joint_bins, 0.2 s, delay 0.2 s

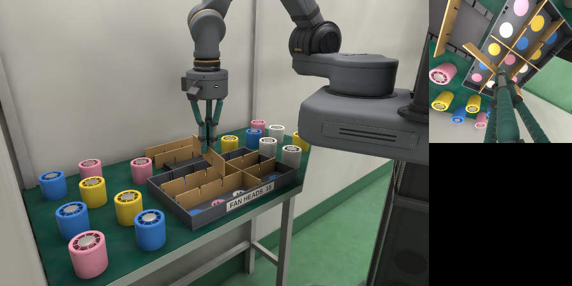R joints 32 -85 29 124 -8 31 80, 380 162 108, 1 0 -100, -57 -82 -1, 7. Torso joints 782. Base. Camera 10 747 389, 48 -80 -36, -86 -51 -1

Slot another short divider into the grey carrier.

126 123 130 131 130 122 123 0 128 128 128 128
